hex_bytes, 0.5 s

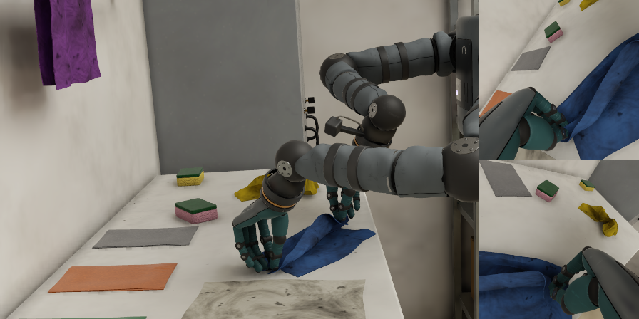R 164 352 1176, -11 99 -11, -47 5 88, 0, tips 16 40 123, 21 46 124, 8 50 125, -13 47 122, -27 49 109. L 23 385 1036, 3 100 5, 61 2 -79, 0, tips 15 -40 125, 22 -52 126, 5 -51 125, -13 -47 122, -27 -49 110. Camera 401, -2 19 98, 100 8 0

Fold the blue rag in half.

8DE9526A491B801655FFF80080080080080080080080080080080080080080080081C70E56B7238EF6EAFFF8008008008008008007FC8117FF800800800800800800
